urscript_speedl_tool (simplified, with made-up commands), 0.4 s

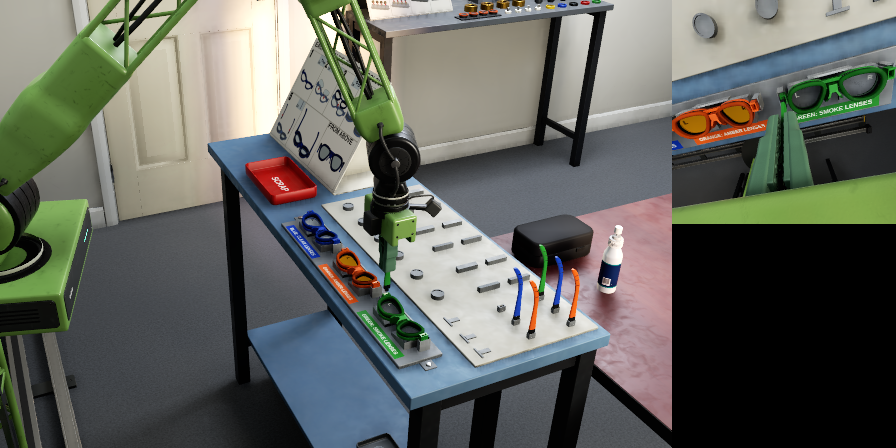R 100 767 1202, 0 100 0, 42 0 -91, 4. Base. Camera 1705, 0 49 87, 100 -1 0

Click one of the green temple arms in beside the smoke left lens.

speedl(in_tool([0.000, 0.000, 0.012, 0.00, 0.00, 0.00]), a=5)
rq_move(255)
set_base([0.000, 0.000, 0.000])
